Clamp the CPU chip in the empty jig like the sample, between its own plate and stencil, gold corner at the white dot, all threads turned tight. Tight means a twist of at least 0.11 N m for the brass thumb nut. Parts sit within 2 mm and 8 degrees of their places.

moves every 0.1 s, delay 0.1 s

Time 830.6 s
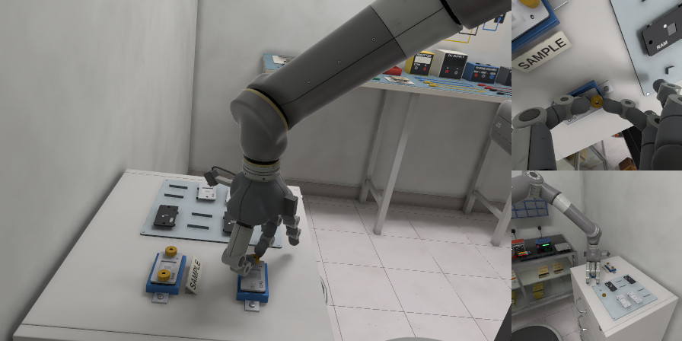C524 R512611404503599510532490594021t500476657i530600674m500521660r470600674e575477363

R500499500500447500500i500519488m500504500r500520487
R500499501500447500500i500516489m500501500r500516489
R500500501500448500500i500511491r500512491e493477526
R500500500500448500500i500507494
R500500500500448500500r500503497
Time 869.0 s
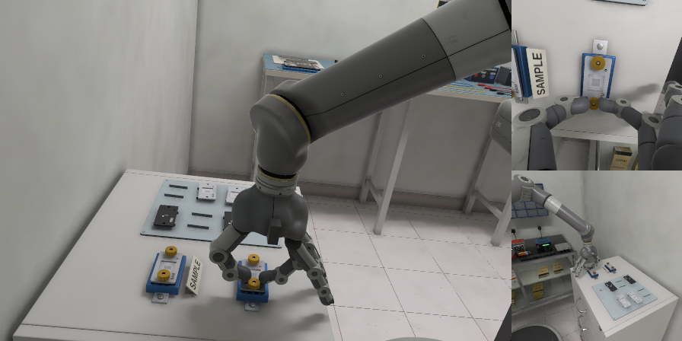C524 R513610389497600505600503506012t500477658i530609669m500512661r470609668e587484349

Rt500506497i500492505m500492495r500492505
Rt500507497i500492505m500490495r500492505
Ri500494503m500489494r500494503
Rt500508496m500488493r500496502
Rt500509496m500487493
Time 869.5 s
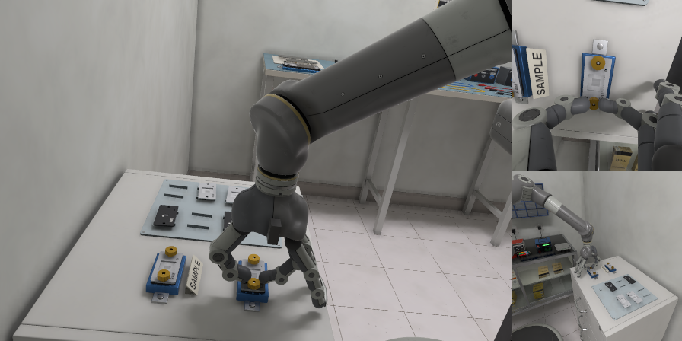C524 R513610389497600505600503506012t500477658i530598675m500512661r470598675e587484349

R500501500500502500500i500497501r500497501
R501500500499513500500i500497501
R501500501499524501500
R500500501499527501500t500508496m500489494r500499500
R500500501499517501500m500488493
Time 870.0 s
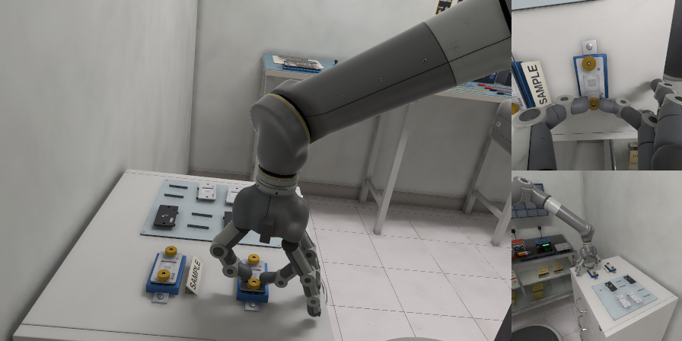C524 R513610389497600505598504482011t500478659i530595676m500512661r470595676e588486347

R499501500500506500500i500499500m500489494
Rm500488493
R499500500m500487493
Rt500506497m500490495
Rt500502499m500497498
Rt500499500m500501500
Rt500498500m500502500
Rt500496500m500504500
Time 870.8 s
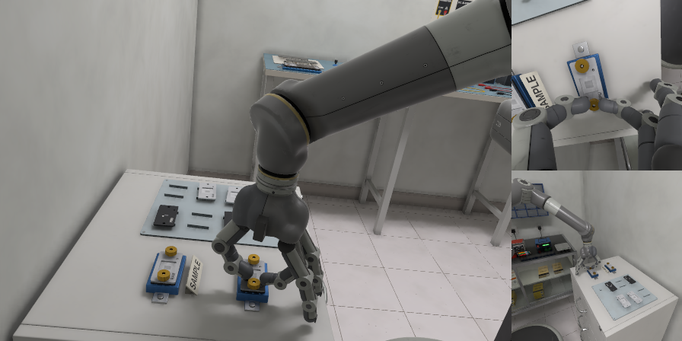C524 R513610389498600505596504471012t500478659i530594676m500513661r470595676e588488347

Rt500494500m500505500
Rt500497500i500514493m500508500r500514493
Rt500501500i500517491r500517491
Ri500521488r500521488
Ri500515490r500517488
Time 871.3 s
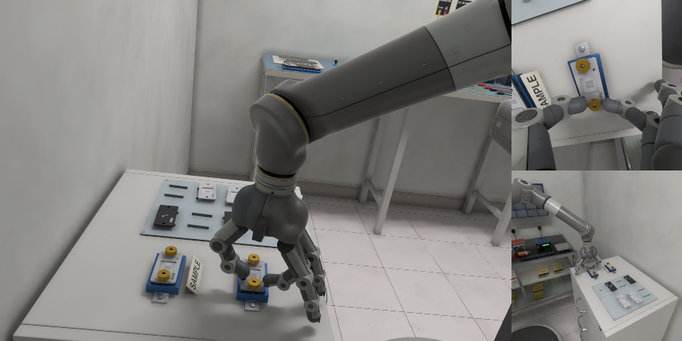C524 R513610389497600505596504471023t500474658i530604672m500520661r470604671e588488347

Ri500513491m500500499r500513490
Ri500510492r500508493
Rr500505496
Rt500501499
Ri500504496r500501499
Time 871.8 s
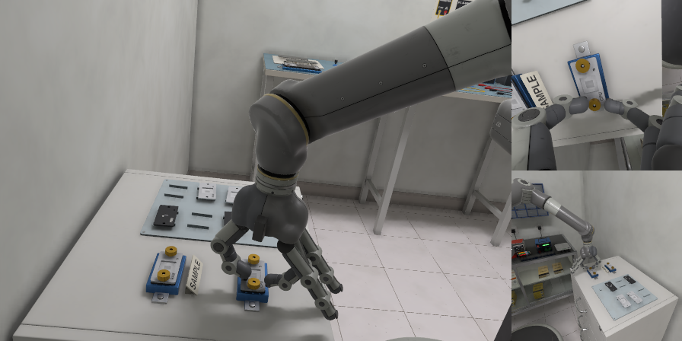C524 R513610389497600505596504471022t500476658i530621660m500521660r470624657e588488347

hold
Ri500505496
Ri500505496r500503497
Ri500503497
hold
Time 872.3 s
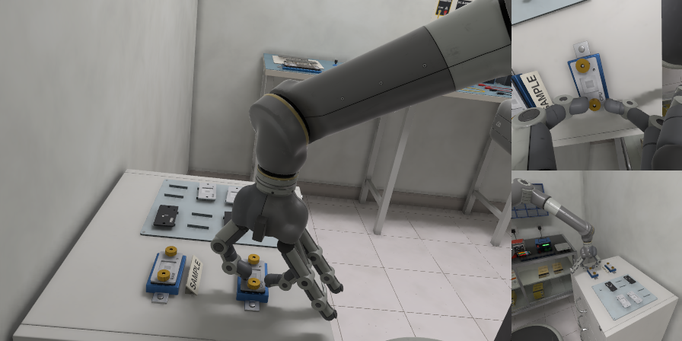C524 R513610389497600505596504471022t500476658i530624657m500521660r470621660e588488347

hold
hold
Ri500504497r500504496
hold
Ri500502498
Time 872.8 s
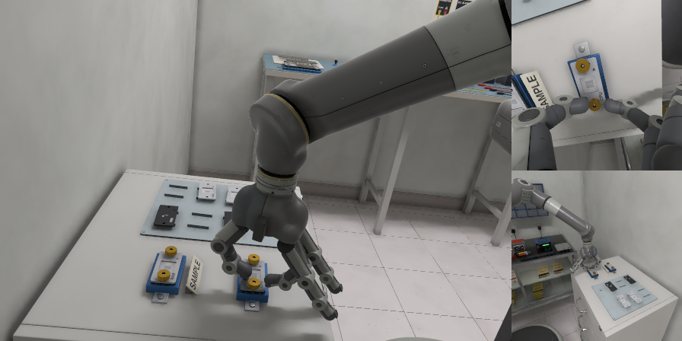C524 R513610389497600505596504471021t500477658i530624658m500521660r470622660e588488347

hold
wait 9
R498501497497481496500t500497500m500503500
R496501495495463493500
R496502498497458495500
R499502499499457498500
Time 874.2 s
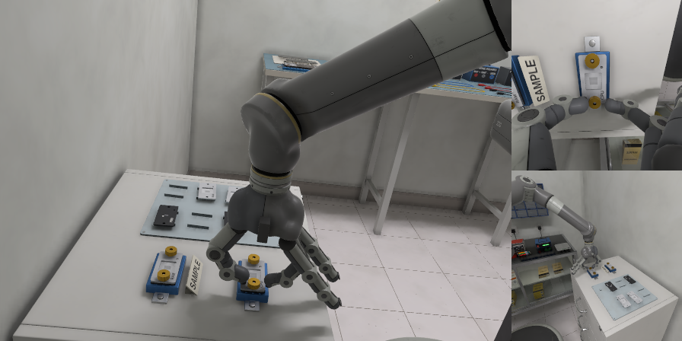C524 R512611388502600501600498499025t500475658i530625657m500523660r470622660e583484351

R500502499500457500500
R500502501500457500500
R500501501500457500500
R500501500500461500500
R500500500500476500500
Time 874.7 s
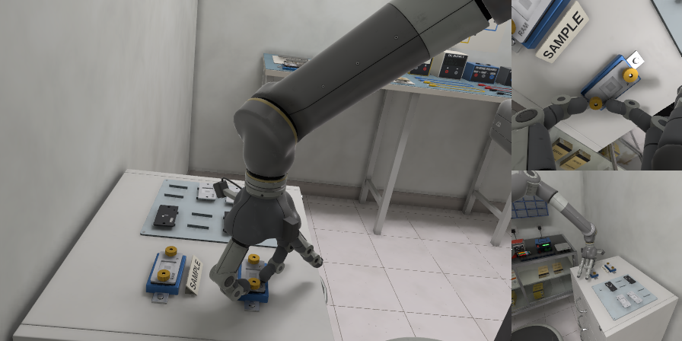C524 R512612388502600503566497575027t500474658i530625657m500524660r470622660e579476359

hold
hold
hold
hold
R500501501t500506500m500495500r500503497
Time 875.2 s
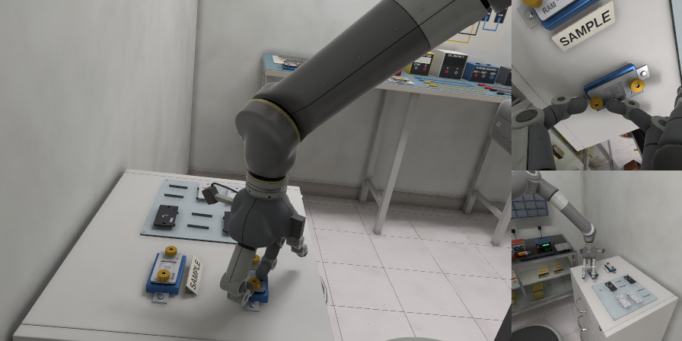C524 R512612388502600503549497587027t500474658i530625657m500524660r470622660e578474361

R500501501500501500500
Rt500506500
Rm500495500
Rt500498500m500495500
R501500501500502500500m500499500
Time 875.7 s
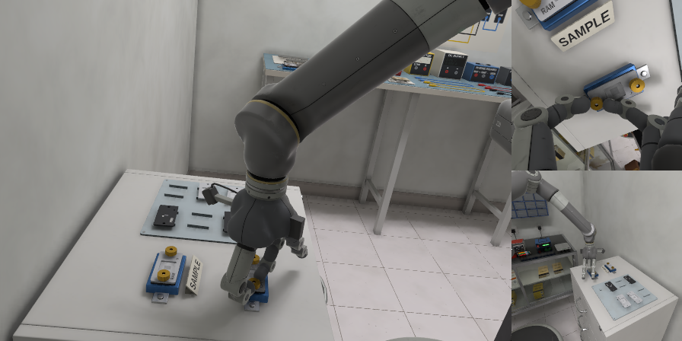C524 R512612388502600503550497587017t500478658i530625657m500519660r470621660e578475361

R501500501500514500500t500504497i500497502m500493496r500502498
R500500500500527500500t500510495i500493506m500487492r500498501
R499500500500533500500t500512494i500493506m500485492r500494505
R499500502500532500500t500513493i500492506m500484491r500493505
R498500503500520500500t500514492i500492506m500482490r500495504
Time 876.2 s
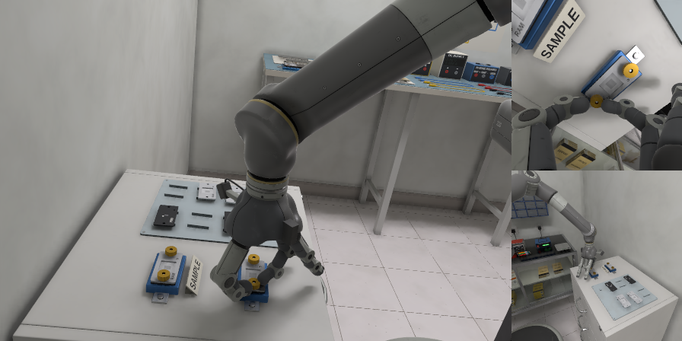C524 R513612386503600501583497556017t500477658i530617663m500517659r470614666e580479357

R498500505t500515492i500492506m500482490r500495503
Rt500516492i500492505m500481490r500494504
Ri500492505
R500500501500500500500i500492505r500494503
Ri500492505
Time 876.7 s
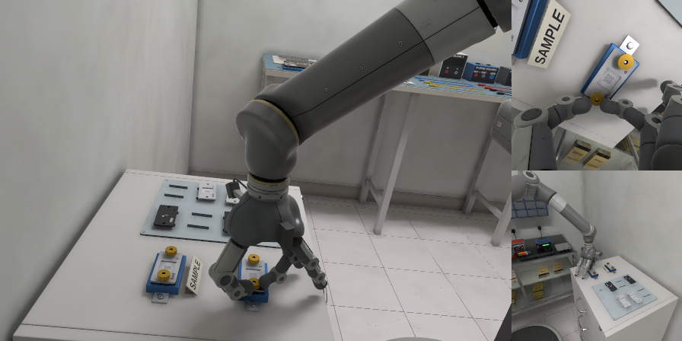C524 R513612386503600501586497551010t500481658i530607670m500514658r470607671e580479356

Rt500513493i500492505m500482491r500496502
Rt500512494i500494503r500495503
R497499503r500494503
Rt500510495i500499500m500483492r500496502
R498499503t500504498i500501500m500492497r500500499
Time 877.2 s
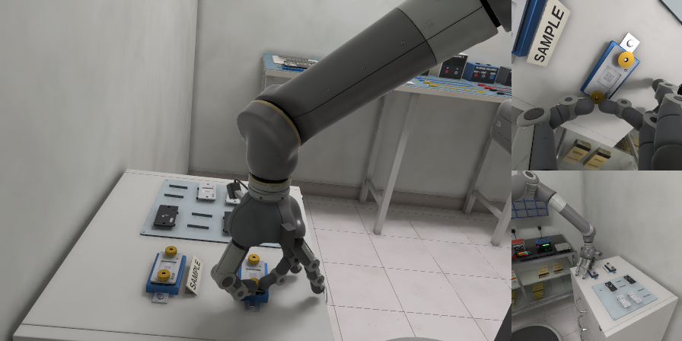C524 R513612385503600501586497551005t500484656i530597675m500513658r470599675e581479356

R498497504501500501500t500499500m500500499r500504498
R497496504501499501500t500497500i500501500m500502499
R497497505500498500500t500496500m500503499
R496498507500494500500t500496500m500503498
R495498508500491500500t500492500i500510494m500507499r500509495
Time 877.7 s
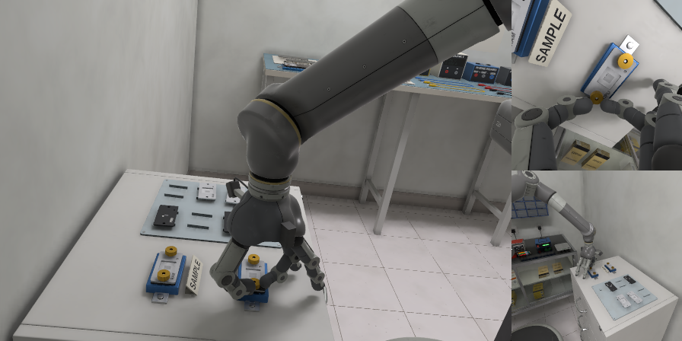C524 R513612386502600502584497555014t500480657i530599675m500517659r470602673e580478357

R495499507500491499500t500492500i500514491m500508500r500515490
R497500504500494499500t500493501i500515491m500507501r500515490
R499500501500497500500t500498501i500514490m500503501r500512491
Ri500513490m500500501r500509492
Rr500506494
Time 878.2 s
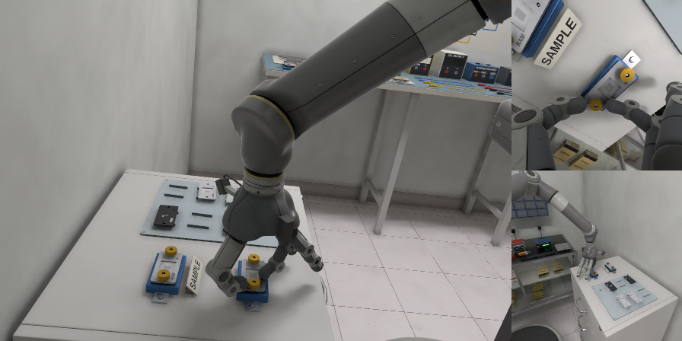C524 R512611388503600502578496563028t500473658i530618663m500524659r470620661e579478359

Ri500506495r500505496
Rt500501500i500503497
hold
hold
Ri500503497
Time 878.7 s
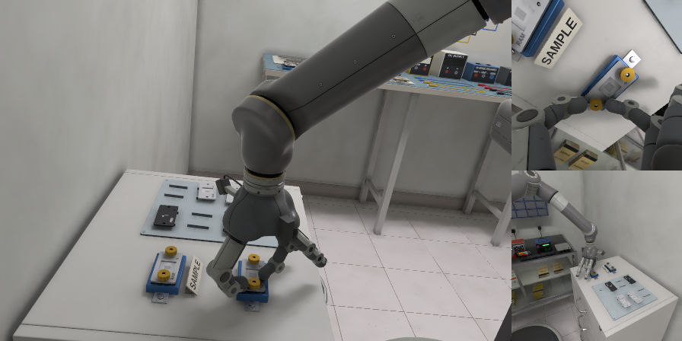C524 R511611388503600502578496563026t500474658i530622659m500523660r470625657e579478359

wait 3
Ri500504496
Rt500505500i500503497m500495500
R502500499
R503500498
R502500498t500504500m500495500
Rt500498500m500495500
hold
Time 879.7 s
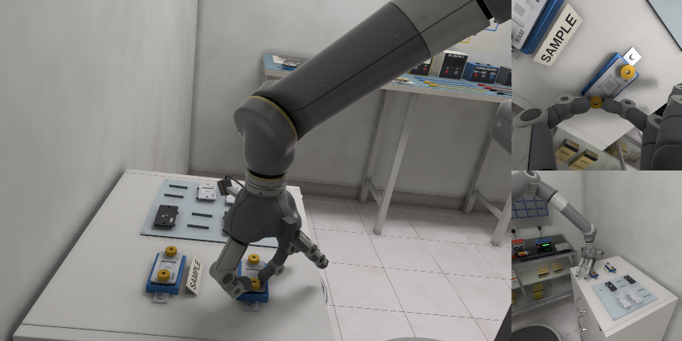C524 R512611388503600502578497563017t500478658i530621660m500518660r470625657e579477358

R500500500500505500500t500502499i500503497m500496498r500499501
R500500500500523500500t500509496i500499500m500489493r500496503
R500500499500541500500t500514493i500496503m500481488r500492507
R500500499500548500500i500493505m500481488
R500501500500545500500t500514493i500494504m500479488r500492506
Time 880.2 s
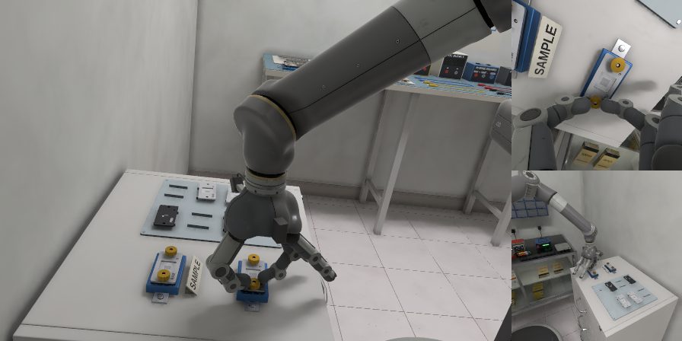C524 R512611388503600501597497524013t500479657i530615665m500515659r470620661e581482354

R500502500500527500500i500497502r500492506
Ri500499500r500492506
Rt500513493r500492505
hold
hold
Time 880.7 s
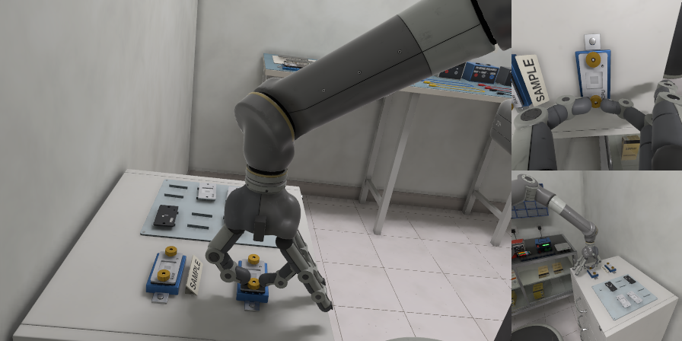C524 R512611388503600499600497491012t500480657i530604673m500516659r470610669e582484353

Ri500505497r500495503
Rr500494503
hold
hold
Rr500496502
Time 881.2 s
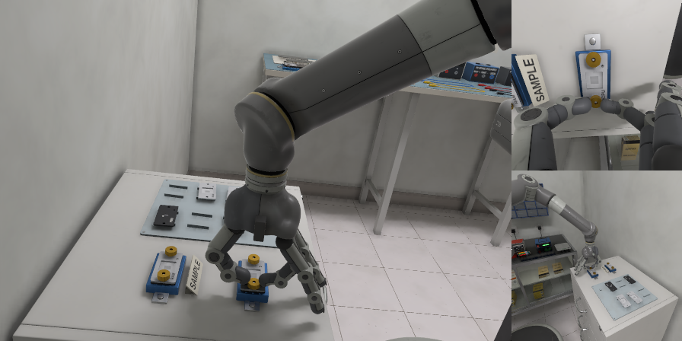C524 R512611388503600499600497491012t500480657i530608671m500516659r470599674e582484353

hold
Rm500479488r500496502
hold
hold
hold
R500500500
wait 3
Rt500511494m500482490r500499500
Rt500505497m500492496
Rt500499500m500501500r500501500
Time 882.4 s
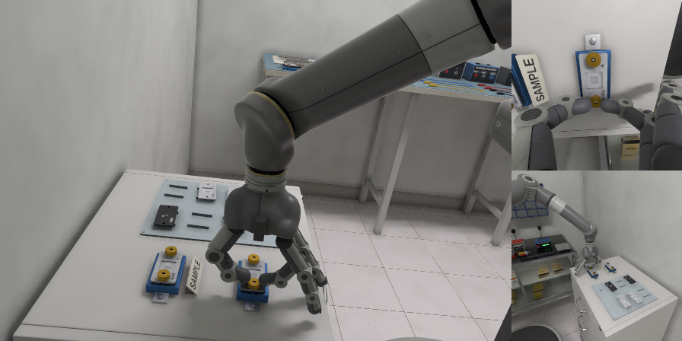C524 R512611388503600499600497491012t500480657i530608671m500515659r470595676e582484353

Rt500498500m500502500r500501500
Rt500496500m500503500
Rt500495500m500505500
Rt500494500i500507495m500508500r500512494
Rr500517490
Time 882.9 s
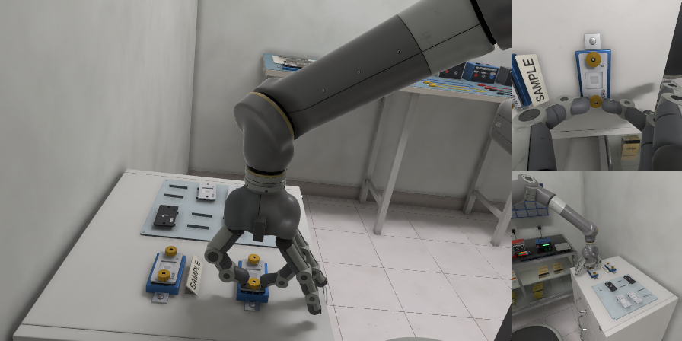C524 R512611387503600499600497491018t500477657i530608671m500518659r470596676e582484353

Ri500513490m500504501r500516490
Rt500499501r500512491
Ri500509492r500513490
Rr500511491
Ri500504496
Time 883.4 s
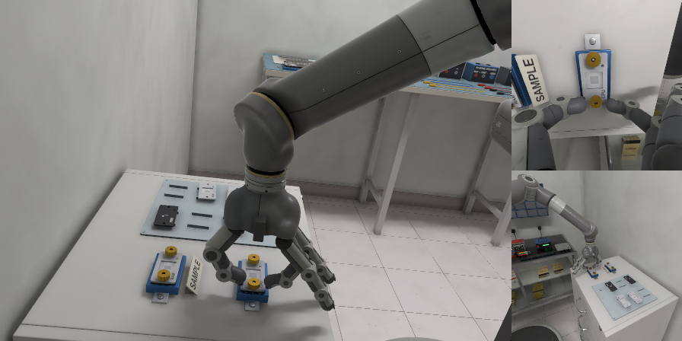C524 R512611387503600499600497491028t500473658i530620661m500524660r470616664e582484353

Rr500504497
Ri500505496
hold
Ri500505496
Ri500504496
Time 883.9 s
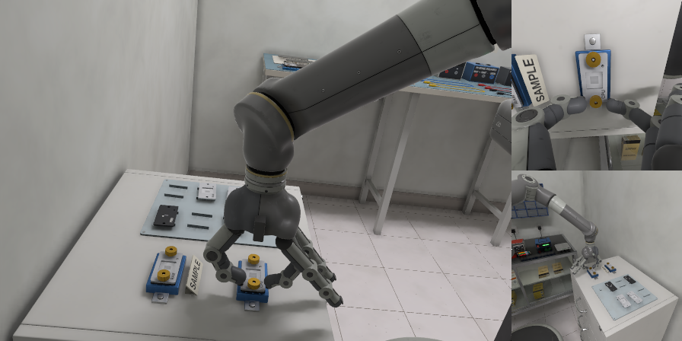C524 R512611387503600499600497491028t500473658i530621660m500524660r470625657e582484353

R500497500
R500493501500499500500
R500492511500487500500
R499495524500473500500
R499499533500464500500
